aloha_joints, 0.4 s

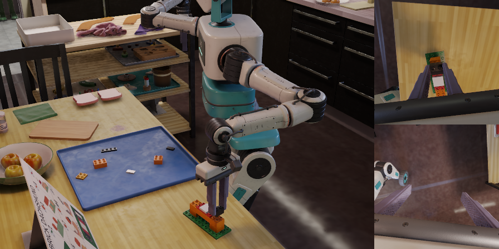R joints 96 18 77 108 -99 -99 -128, 170 -603 978, 0 0 -100, 0 -100 0, 128. L joints 99 126 -102 110 84 -88 -72, 168 602 849, 0 0 -100, 83 55 0, 30. Torso joints 329. Base. Camera 336 1656 1682, -7 -88 -46, -100 9 -2
[1.726, 2.204, -1.776, 1.920, 1.460, -1.528, -1.256, 0.24, 1.676, 0.319, 1.343, 1.887, -1.728, -1.723, -2.230, 1.00, 0.329, 0.000, 0.000, 0.000]

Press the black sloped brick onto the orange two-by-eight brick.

[1.725, 2.202, -1.802, 1.914, 1.448, -1.502, -1.257, 0.00, 1.675, 0.319, 1.344, 1.888, -1.727, -1.722, -2.231, 1.00, 0.329, 0.000, 0.000, 0.000]
